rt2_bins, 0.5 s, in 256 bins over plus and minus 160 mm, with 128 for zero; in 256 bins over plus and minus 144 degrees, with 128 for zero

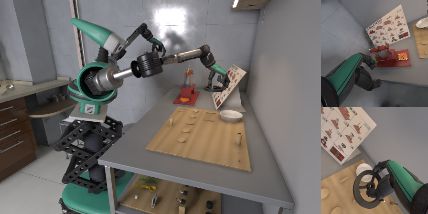R 712 -223 200, 0 0 -100, 99 -15 0, 60, tips 15 10 125, 24 85 125, 6 86 125, -10 43 56, -22 42 51. L 468 243 338, 6 0 -100, -100 -1 -6, 40, tips 15 -19 124, 23 -74 125, 6 -75 125, -10 -40 66, -21 -39 59. Base. Camera 203 -1130 447, 19 92 -35, 98 -20 0

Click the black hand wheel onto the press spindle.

0 117 196 184 128 128 125 135 128 130 128 127 127 128 128 126 127 128 128 128 128 128 128 128 128 128 128 128 128 147 128 128 128 128 128 128 128 128 128 128 128 128 128 128 128 128 128 128
